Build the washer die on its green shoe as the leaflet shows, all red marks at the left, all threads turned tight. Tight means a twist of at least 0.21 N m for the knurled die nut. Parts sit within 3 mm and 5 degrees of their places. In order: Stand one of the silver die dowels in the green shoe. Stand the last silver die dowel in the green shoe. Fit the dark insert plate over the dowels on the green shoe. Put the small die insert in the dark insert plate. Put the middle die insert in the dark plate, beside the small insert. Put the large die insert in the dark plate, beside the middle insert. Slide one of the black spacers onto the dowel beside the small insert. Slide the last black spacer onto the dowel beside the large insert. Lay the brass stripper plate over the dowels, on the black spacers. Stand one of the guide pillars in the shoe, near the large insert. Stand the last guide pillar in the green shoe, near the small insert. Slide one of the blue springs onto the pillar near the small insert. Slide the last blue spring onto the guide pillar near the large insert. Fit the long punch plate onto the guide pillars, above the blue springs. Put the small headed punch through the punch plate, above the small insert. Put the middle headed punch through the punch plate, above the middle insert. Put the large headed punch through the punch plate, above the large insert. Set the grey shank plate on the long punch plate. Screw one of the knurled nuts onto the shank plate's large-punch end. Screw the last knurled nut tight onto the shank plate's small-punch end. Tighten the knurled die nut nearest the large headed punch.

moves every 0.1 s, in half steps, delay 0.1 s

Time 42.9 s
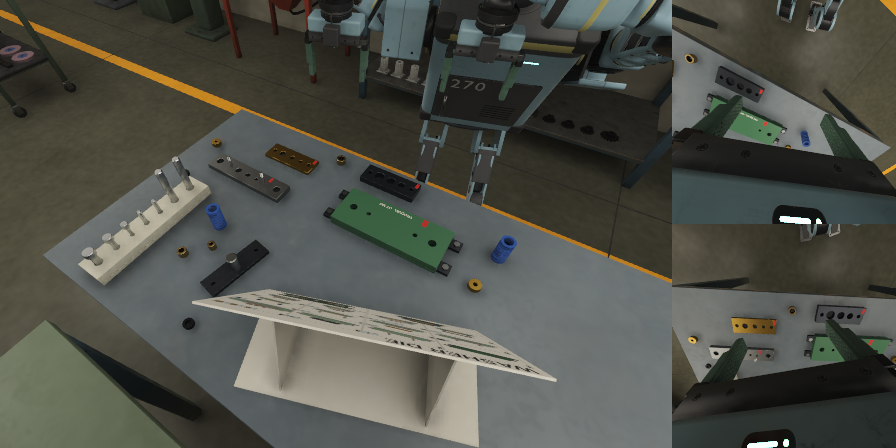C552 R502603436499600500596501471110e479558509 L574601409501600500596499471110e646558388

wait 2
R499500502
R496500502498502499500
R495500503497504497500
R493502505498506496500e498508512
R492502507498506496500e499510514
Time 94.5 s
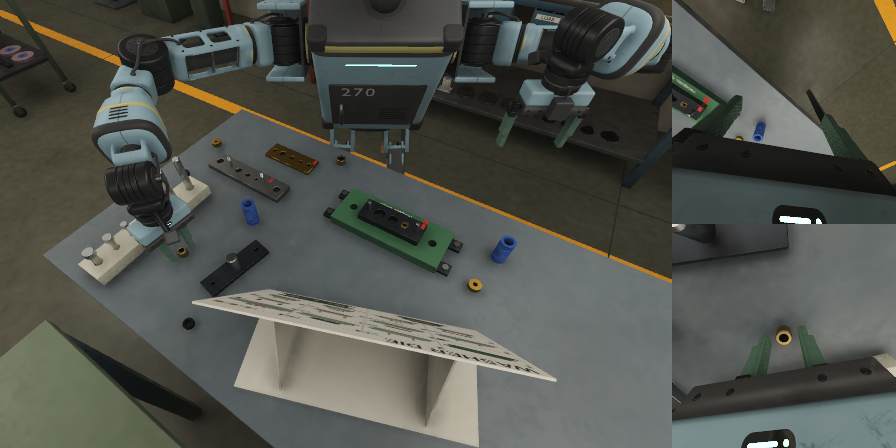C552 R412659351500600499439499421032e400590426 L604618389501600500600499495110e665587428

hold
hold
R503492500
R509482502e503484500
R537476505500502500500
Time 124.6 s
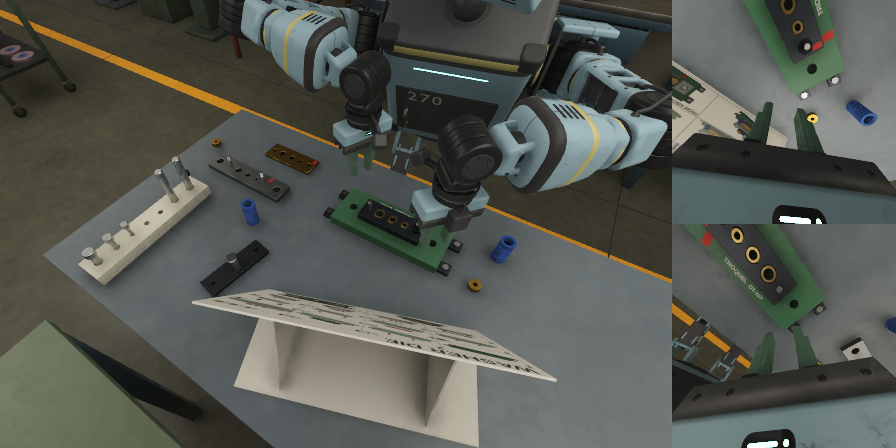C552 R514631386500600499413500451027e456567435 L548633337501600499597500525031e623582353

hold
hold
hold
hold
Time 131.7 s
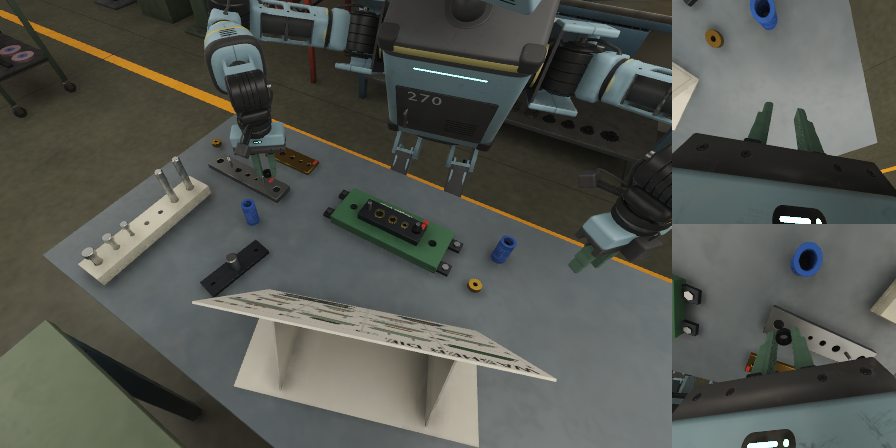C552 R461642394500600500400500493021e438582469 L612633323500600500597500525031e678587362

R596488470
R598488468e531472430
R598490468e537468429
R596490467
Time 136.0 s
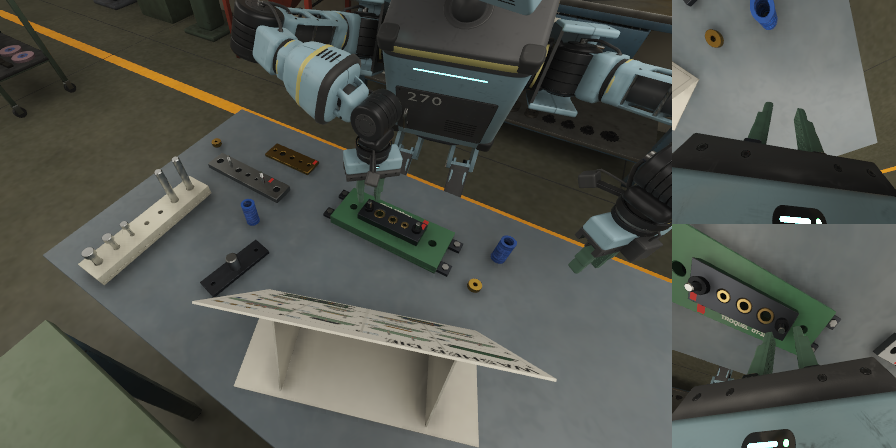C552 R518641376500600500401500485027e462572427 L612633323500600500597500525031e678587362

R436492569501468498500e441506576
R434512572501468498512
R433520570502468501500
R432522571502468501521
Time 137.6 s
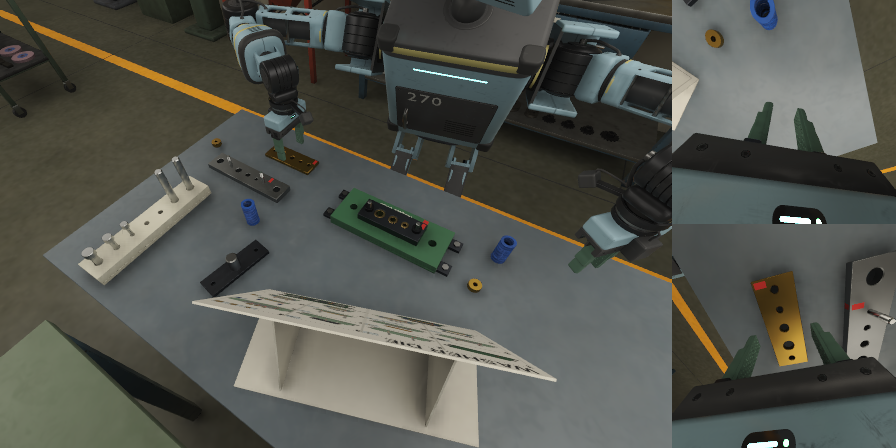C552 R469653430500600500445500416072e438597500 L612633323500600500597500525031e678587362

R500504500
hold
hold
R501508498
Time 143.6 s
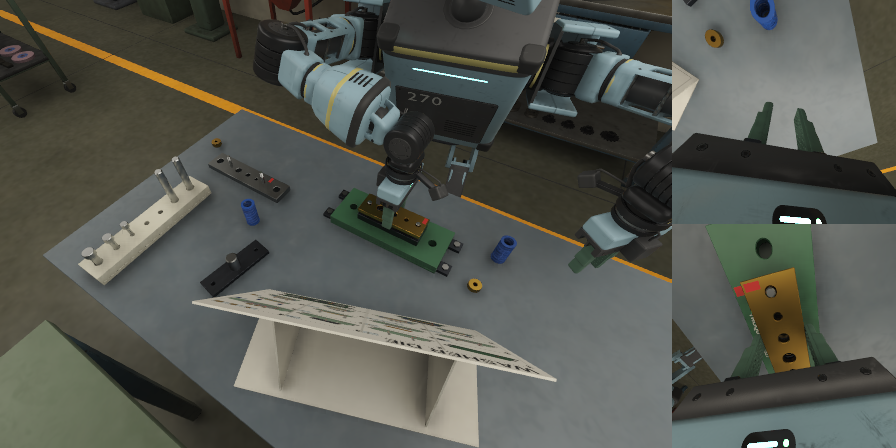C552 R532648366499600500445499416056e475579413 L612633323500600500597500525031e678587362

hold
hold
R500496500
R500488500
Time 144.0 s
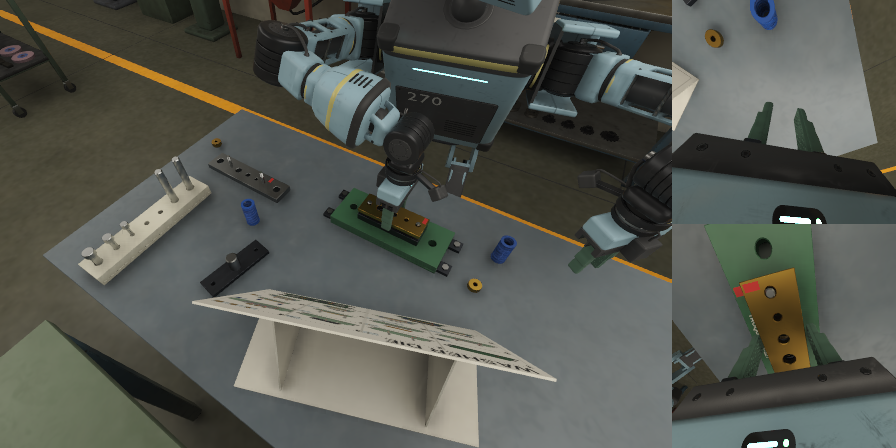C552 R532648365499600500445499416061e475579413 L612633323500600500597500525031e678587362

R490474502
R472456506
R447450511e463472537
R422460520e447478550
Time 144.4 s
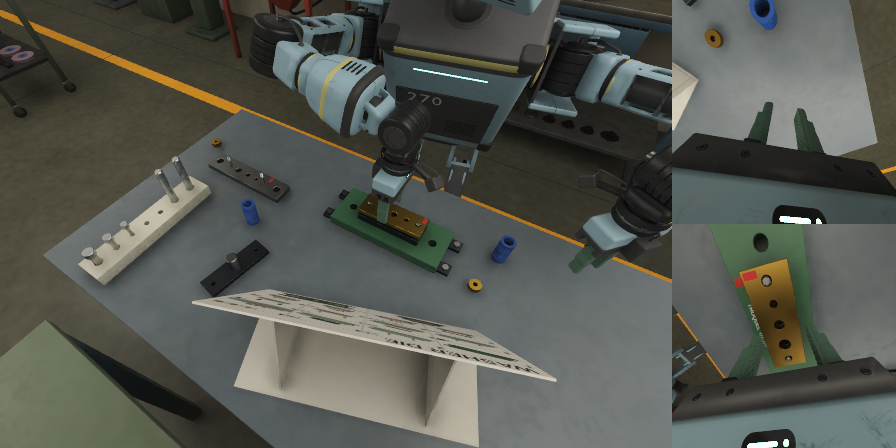C552 R528641366499600499445499416061e473576416 L612633323500600500597500525031e678587362

R407472523e438490558
R401480523e438500561
R403484522e442504562
R401488523e447506562
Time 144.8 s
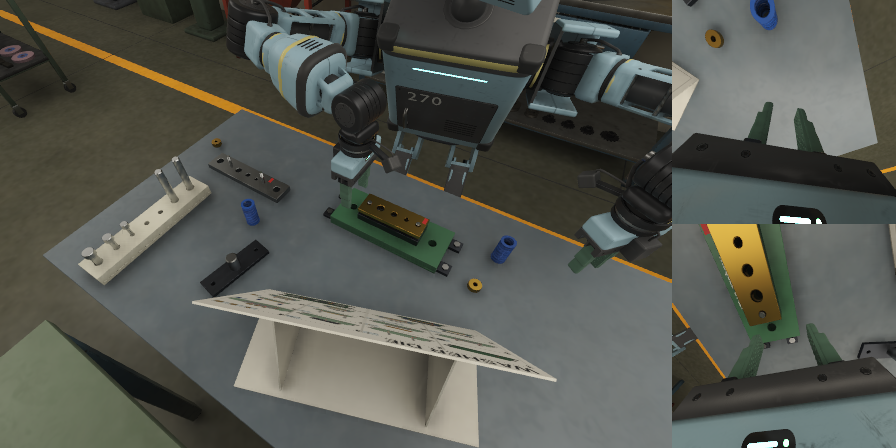C552 R508635372500600499445499416061e460573428 L612633323500600500597500525031e678587362

R400486522500500500496e451506563
R399488523e456508564
R401488523500500500494
R401486523
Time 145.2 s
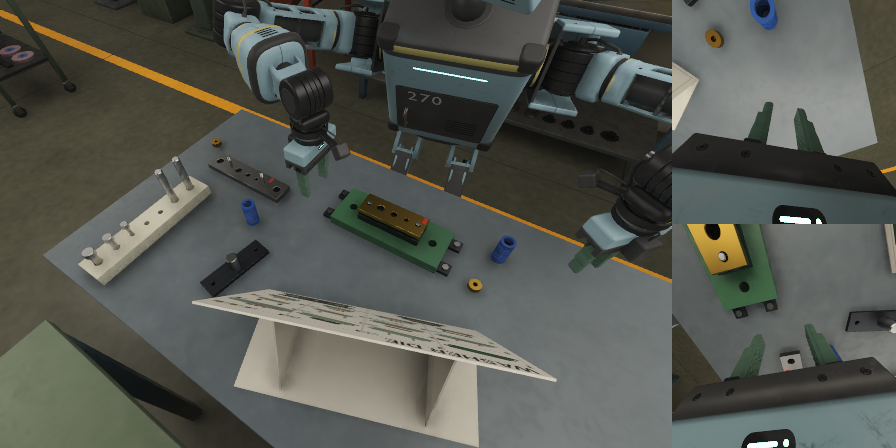C552 R486633377500600499445499416053e449575442 L612633323500600500597500525031e678587362

R401486523500500500495
R400486522
R401486520500500503495e482506547
R401486523e485506544
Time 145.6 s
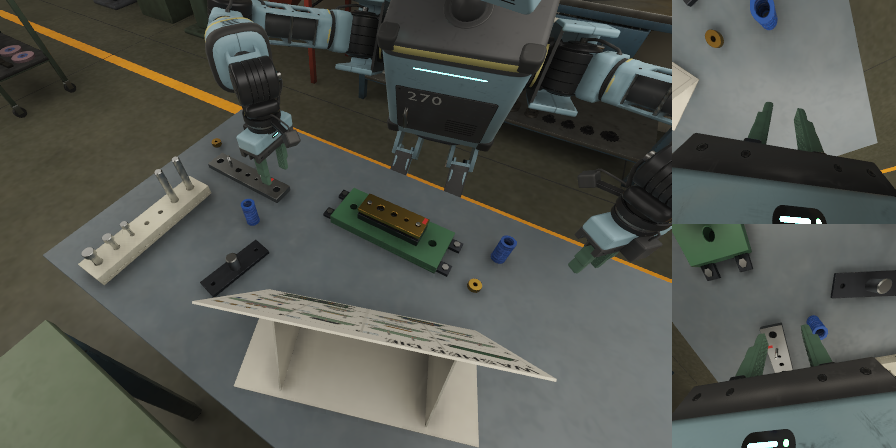C552 R464630383500600499445499416043e442578455 L612633323500600500597500525031e678587362

R403486524500500500495e487508538
R401486523e489506535
R400488522500500500497
R401486520
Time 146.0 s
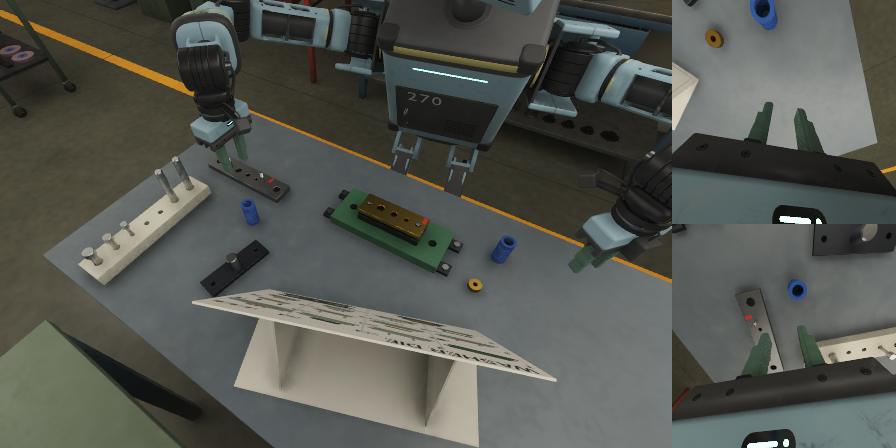C552 R442626389500600499445499416035e440580464 L612633323500600500597500525031e678587362

R401488523
R401486523
R407490523
R418492519
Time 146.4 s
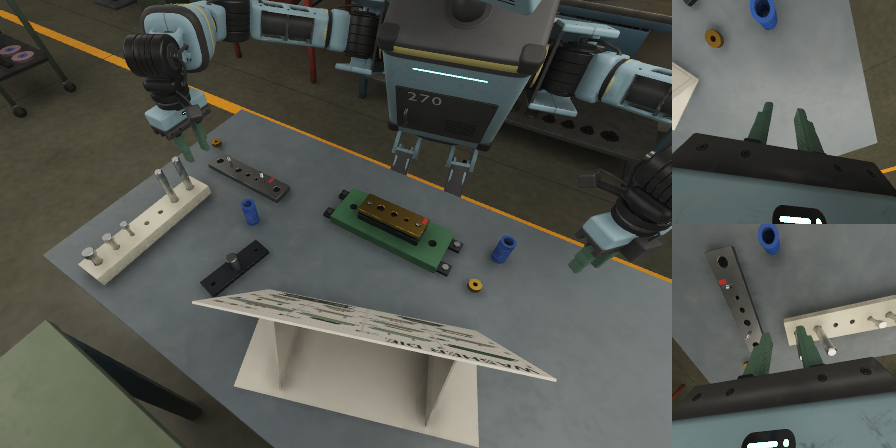C552 R420624394501600499445499416035e438582468 L612633323500600500597500525031e678587362

R435496514e502494491
R451502509
R469506506
R487510503
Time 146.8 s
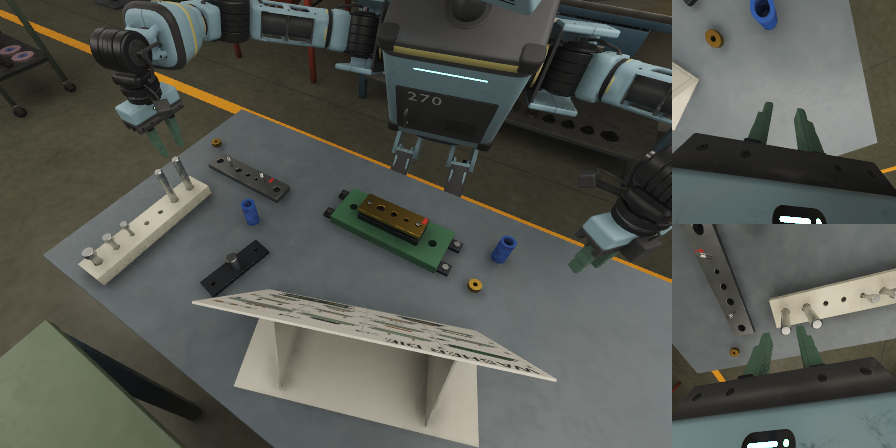C552 R407623398501600499445500416035e439581467 L612633323500600500597500525031e678587362

R497508500
hold
hold
hold
R500514500
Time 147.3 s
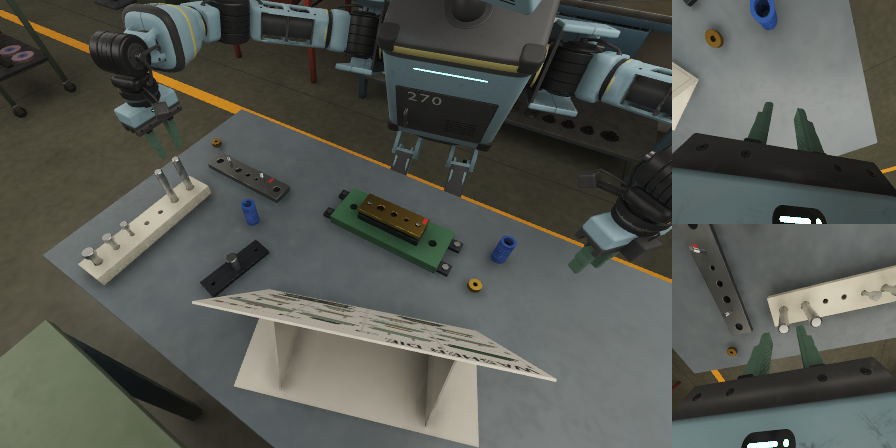C552 R406625398500600499445499416035e439582467 L612633323500600500597500525031e678587362

R499528502
R499538502
R500542500
R500538500502500501500
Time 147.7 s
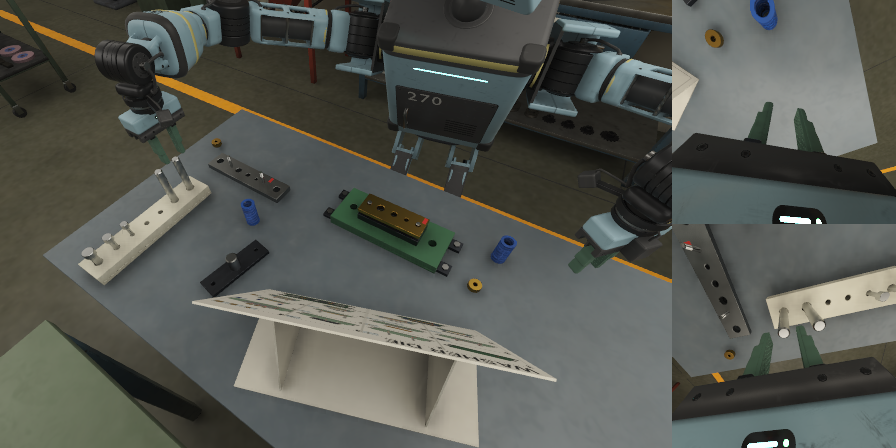C552 R406630398500600499445499416035e438584468 L612633323500600500597500525031e678587362

R500530500
R500520500
hold
R500502500
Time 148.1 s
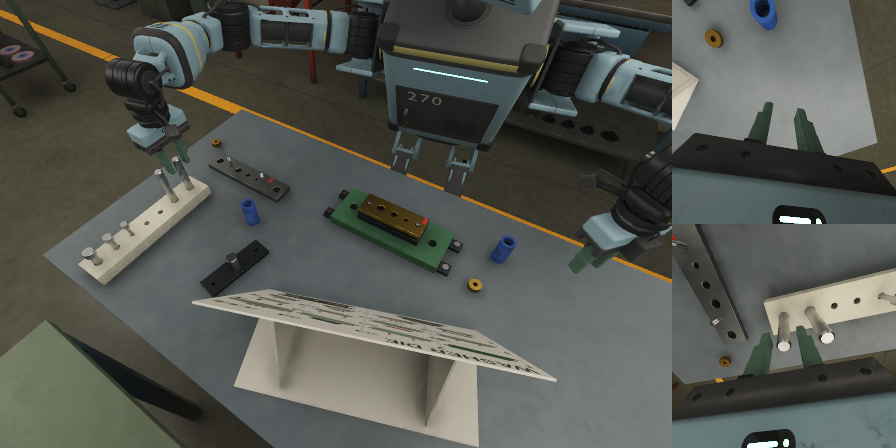C552 R406637398499600500445500416035e437587468 L612633323500600500597500525031e678587362

R500502500500500500466
hold
R500500500
hold
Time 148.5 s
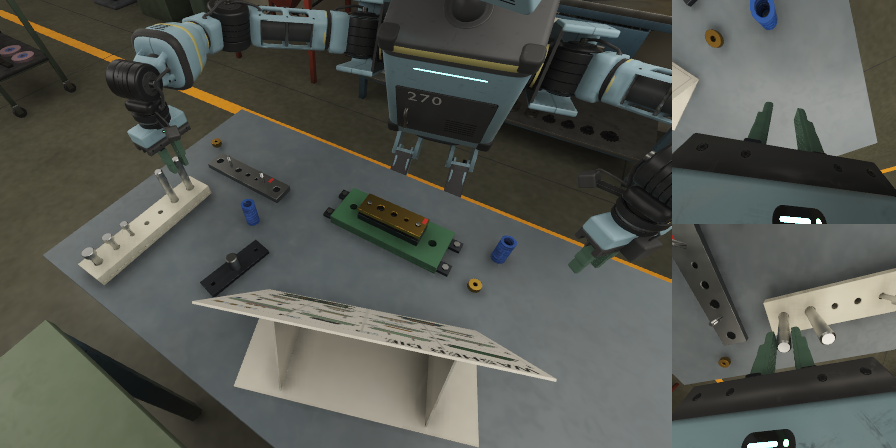C552 R406637398499600500445500416018e437587468 L612633323500600500597500525031e678587362

R500498500
R500492500
R500480500
R503458500
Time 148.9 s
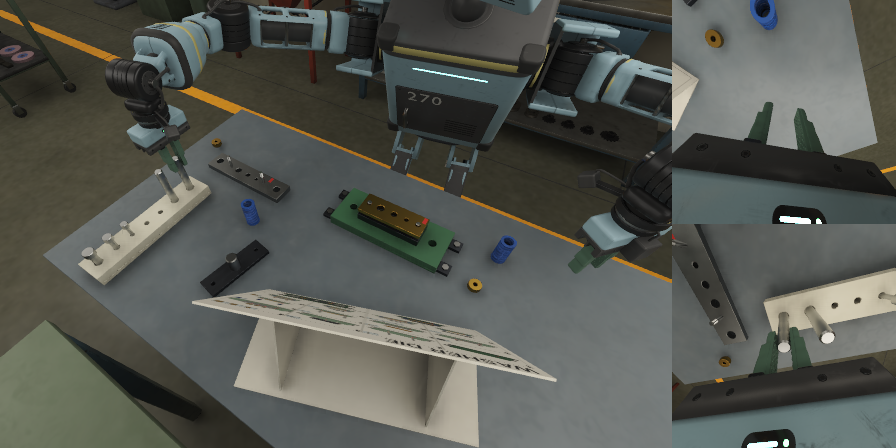C552 R406636398499600500445500416018e437587468 L612633323500600500597500525031e678587362

R511442499
R542438493e506472505
R575446486
R595468487
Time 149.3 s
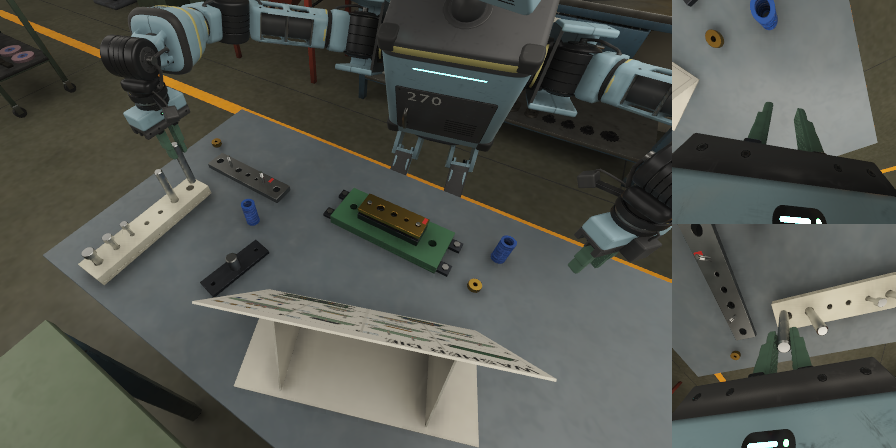C552 R412625397499600500445499416018e438582468 L612633323500600500597499525031e678587362

R604488486
R605500485
R606504483e503492493
R606506483e506488487
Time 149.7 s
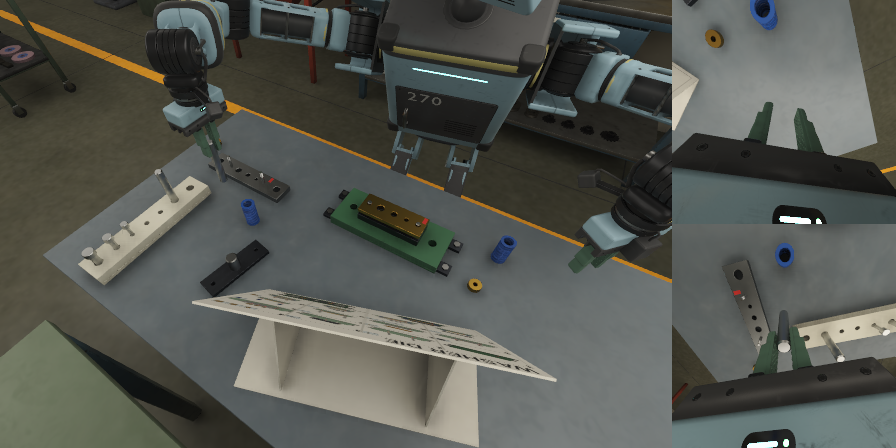C552 R435622393499600500445499416018e439581469 L612633323500600500597500525031e678587362

R606506483e509484476
R605506485
R608506484
R606506483
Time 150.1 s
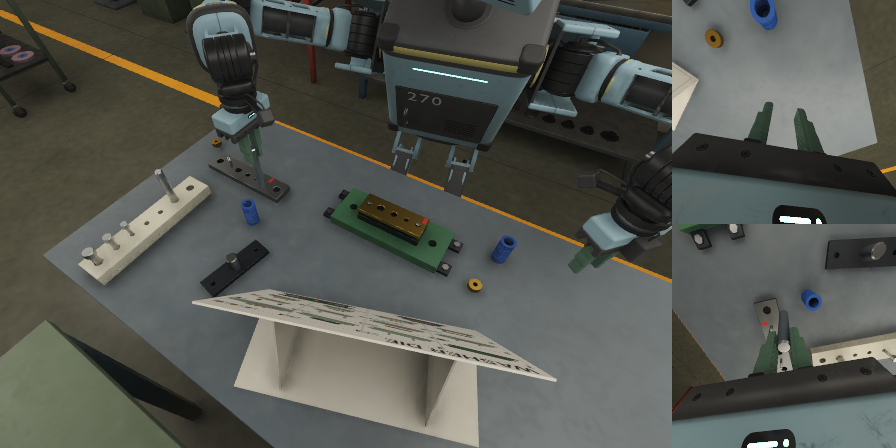C552 R458624389499600500445499416018e440578464 L612633323500600500597500525031e678587362

R606506483e519482454
R605506485e523478452
R605506485e527480447
R605506485e532484441
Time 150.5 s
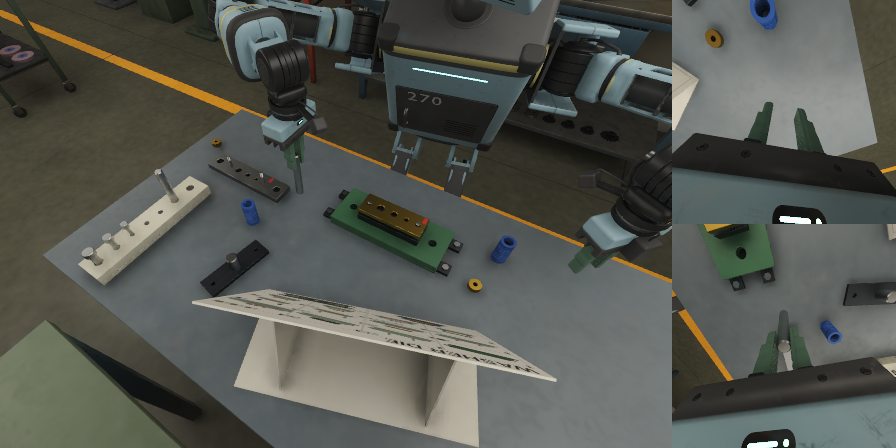C552 R482625385499600500445499416018e444574454 L612633323500600500597500525031e678587362

R601506484e537482442
R594508486e538486443
R581508489498502499500e535486454
R562510491
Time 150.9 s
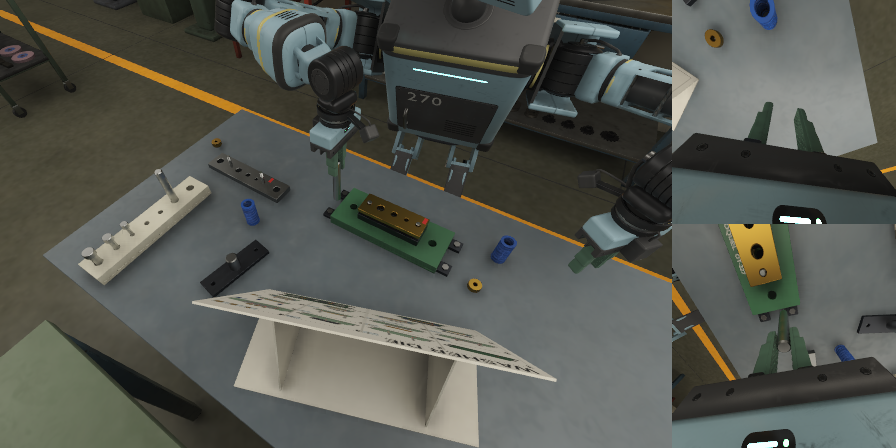C552 R503627381499600500445499416018e452570440 L612633323500600500597500525031e678587362

R541510494
R521510496
R507508498
R500504500
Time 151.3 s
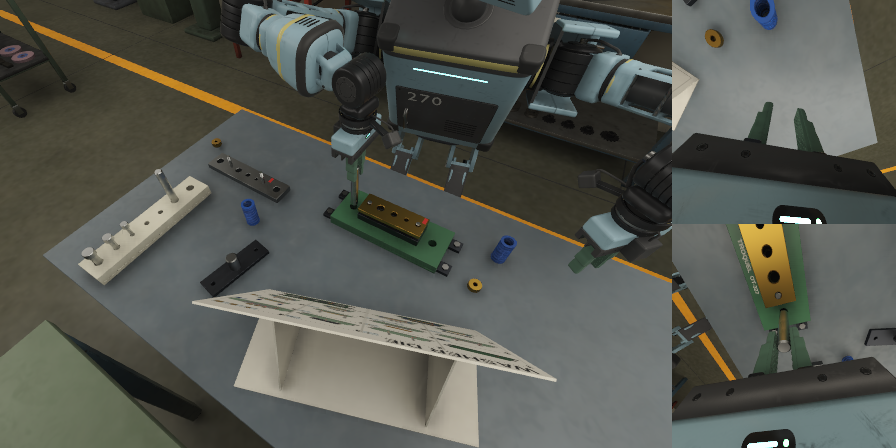C552 R511630380500600499445499417018e457569434 L612633323500600500597500525031e678587362

hold
R500500500
hold
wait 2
R500502500
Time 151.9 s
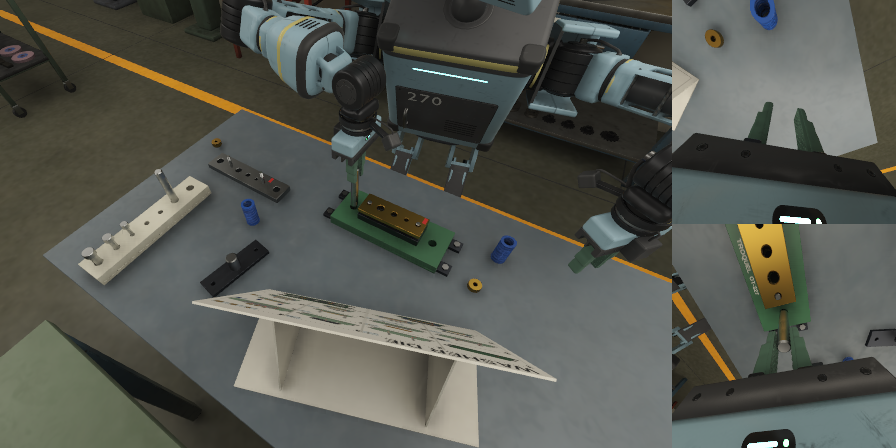C552 R511630380500600499445499417018e457570434 L612633323500600500597500525031e678587362

R500504500
R500506500
R500506500
R502508501
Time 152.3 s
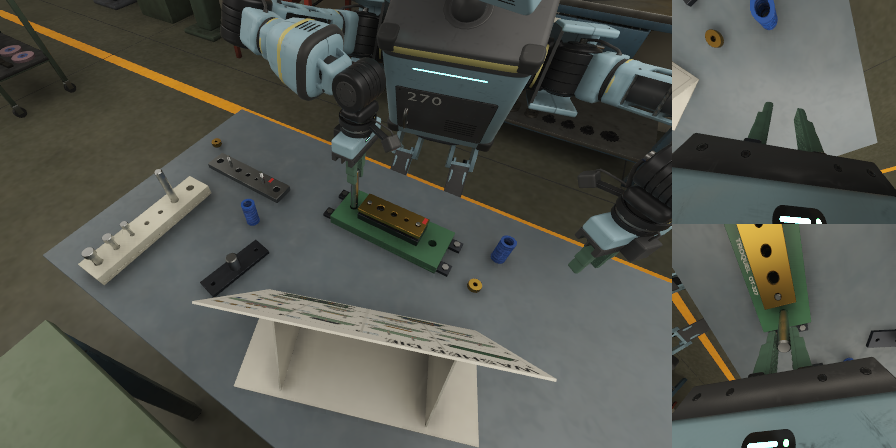C552 R511631380500600499445499417018e457570434 L612633323500600500597500525031e678587362

R500510500
R500514500
R500516500
R501520498501500498500
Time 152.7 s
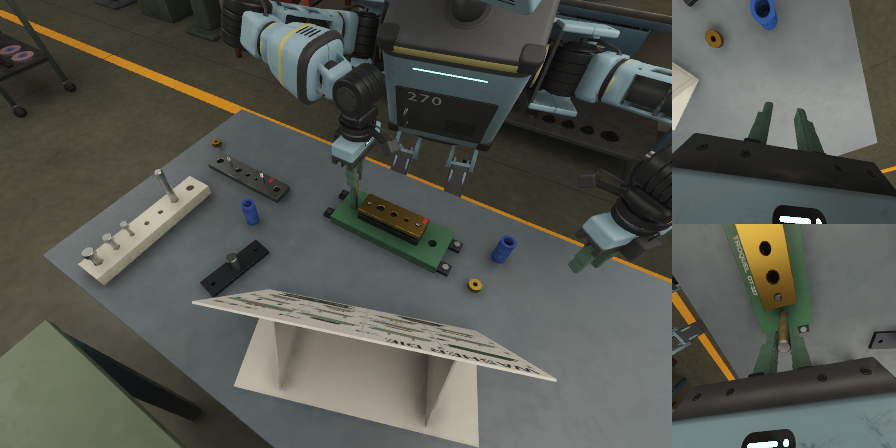C552 R511634380499600500445499417018e457571433 L612633323500600500597500525031e678587362

R501518498
hold
R502502501
hold
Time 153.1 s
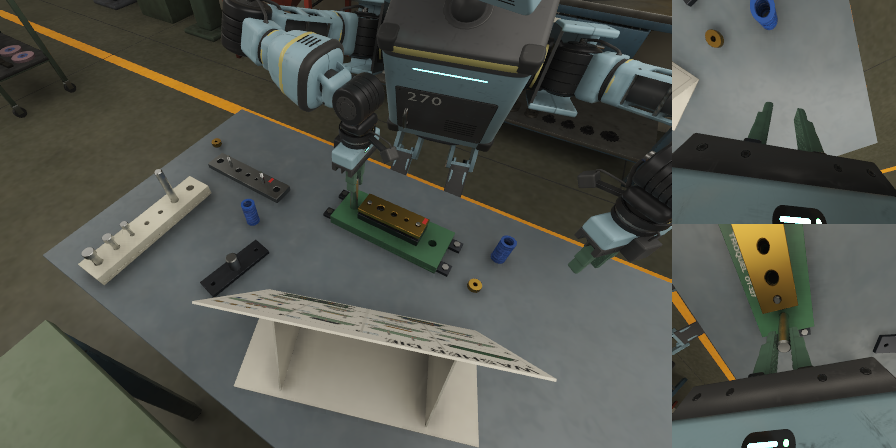C552 R511637380500600500445500417018e456573432 L612633323500600500597500525031e678587362

hold
R501500498500500500510
R501500498500500500506
hold
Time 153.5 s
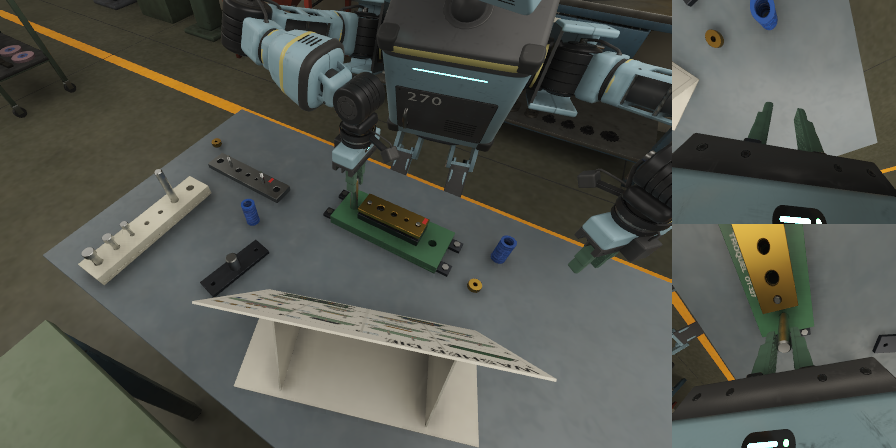C552 R511637380499600500445500417020e457573432 L612633323500600500597500525031e678587362

hold
hold
hold
hold
hold
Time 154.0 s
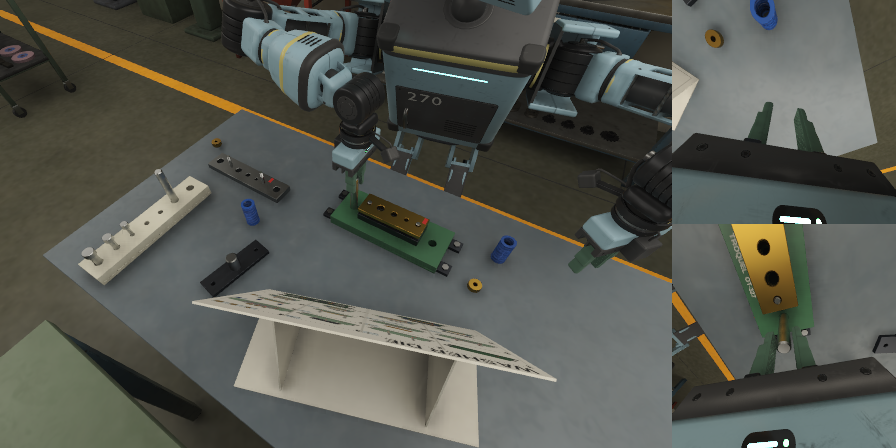C552 R511637380500600500445500417024e457573432 L612633323500600500597500525031e678587362

hold
R500492500
R499480502
R494458501
R484442500
R452446502e482484535
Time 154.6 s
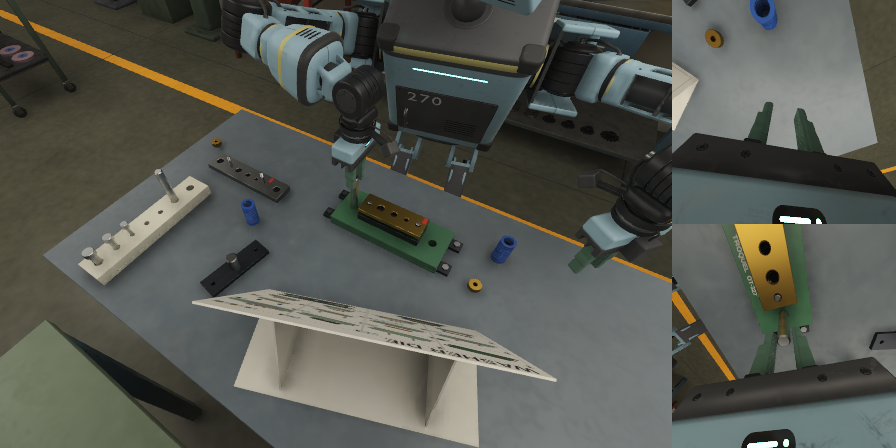C552 R511633380500600500445500417024e456571433 L612633323500600500597500525031e678587362

R417462505e467492553
R395478505
R390490506
R391496504500502500500
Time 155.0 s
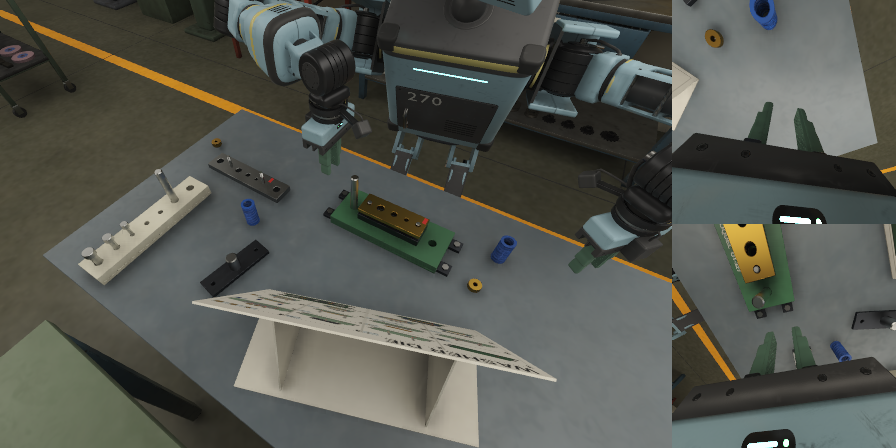C552 R495624381500600500445500417024e451570443 L612633323500600500597500525031e678587362

R391496504500502500503
R393498506e479510542
R393498506
R391498504
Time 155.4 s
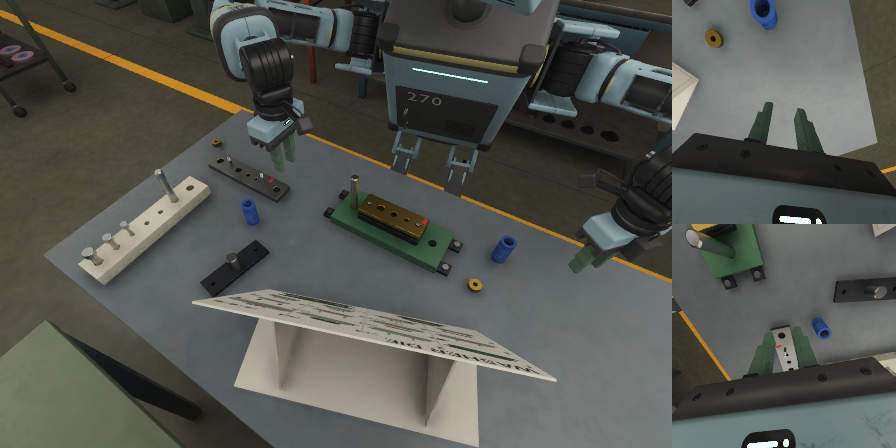C552 R470623382501600500444500417027e444574454 L612633323500600500597500525031e678587362

R391498504500502500504
R391498504
R391498504500500503503
R391498504500500503500e498504506
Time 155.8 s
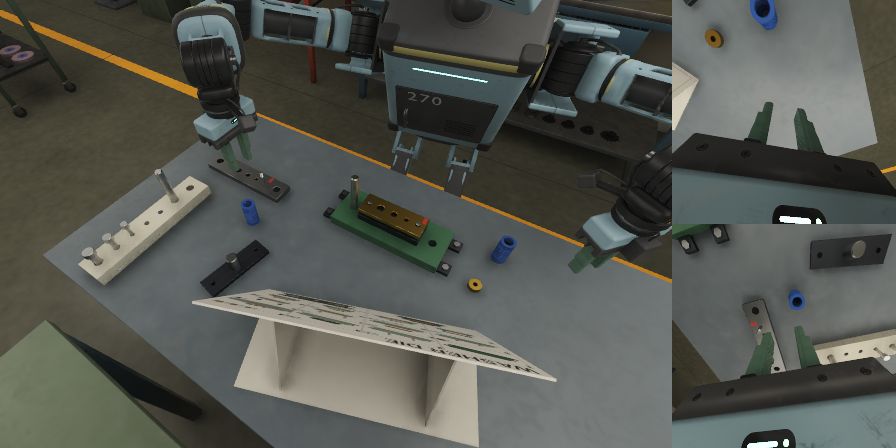C552 R449622384501600500443501418031e441578460 L612633323500600500597500525031e678587362

R391498504e501500498
R391498504499502502500
R394498504
R402500503
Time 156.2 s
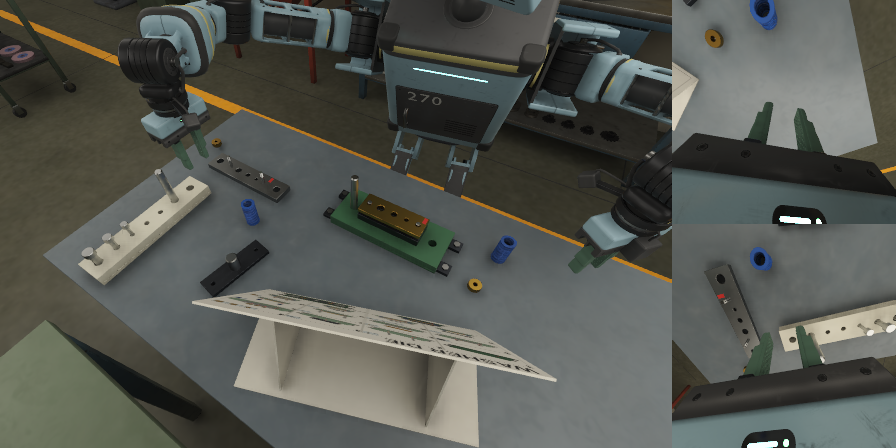C552 R422622386501600500443500418034e441579459 L612633323500600500597500525031e678587362

R412502501
R432506501
R454508499
R476508498
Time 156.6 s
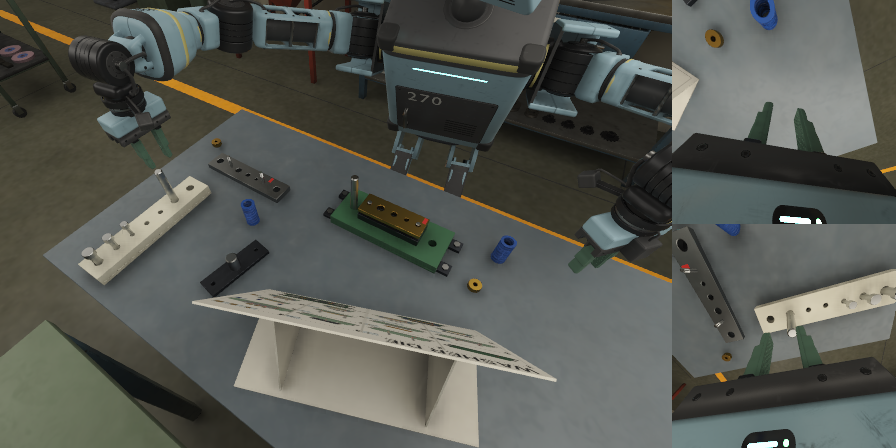C552 R403623388501600500442500418034e443581452 L612633323500600500597500525031e678587362

R491508498
R498506499
R500504500
hold
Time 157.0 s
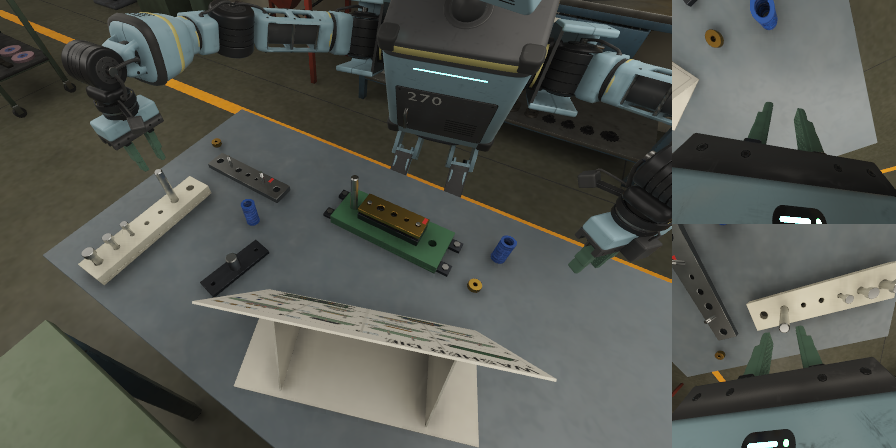C552 R400624388500600500443500418034e444582449 L612633323500600500597500525031e678587362

hold
hold
hold
R501512498
R501526498
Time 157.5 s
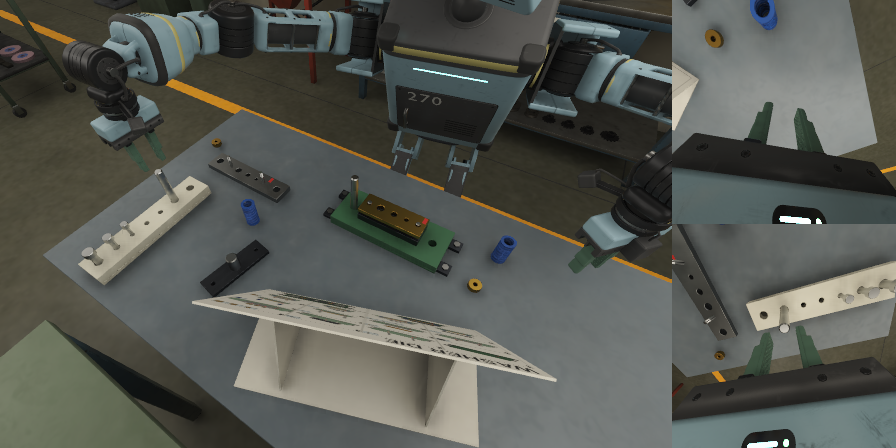C552 R400625388500600500443500418034e444582450 L612633323500600500597500525031e678587362

R500538500
R499542502
R500538500
R500528500
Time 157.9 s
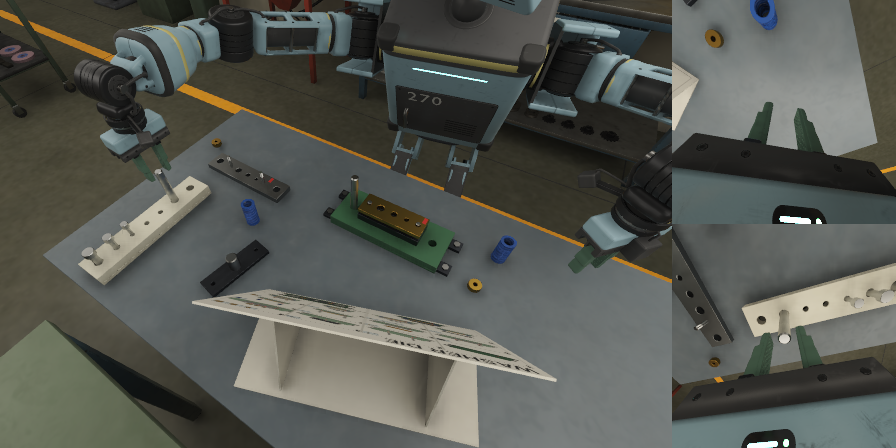C552 R400633388500600500443500418034e442585451 L612633323500600500597500525031e678587362

R500518500
R500510500
hold
hold
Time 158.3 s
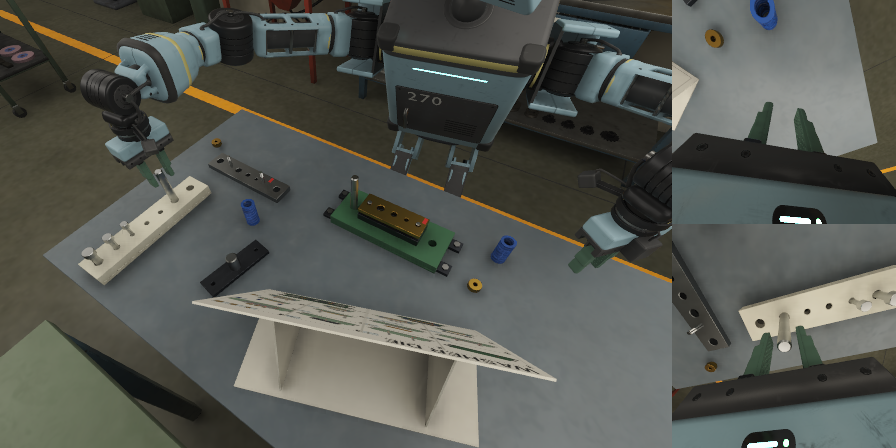C552 R400637387500600500443500418034e442587452 L612633323500600500597500525031e678587362

R500500500500500500467
hold
hold
hold
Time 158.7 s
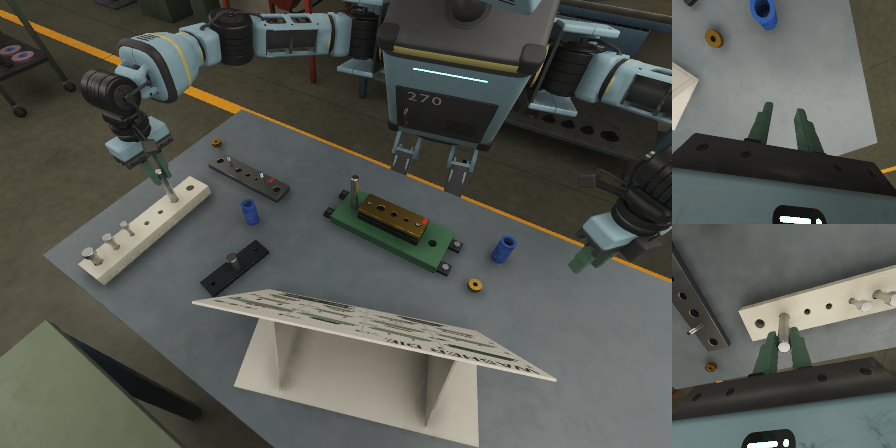C552 R400637387500600500443500418018e442587452 L612633323500600500597500525031e678587362

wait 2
R500492500
R500480500
R501456498
R504434498
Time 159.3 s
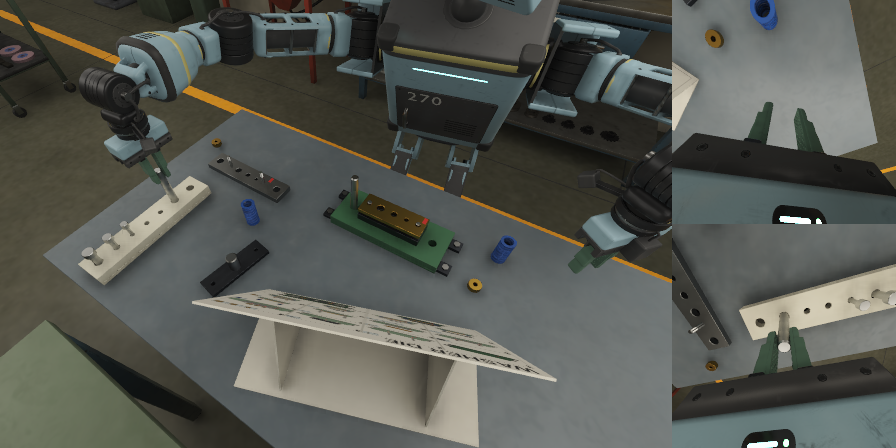C552 R400635387500600500442500418017e442586451 L612633323500600500597500525031e678587362

R519414492
R537408483e520454488
R561424472e518456491
R579448466
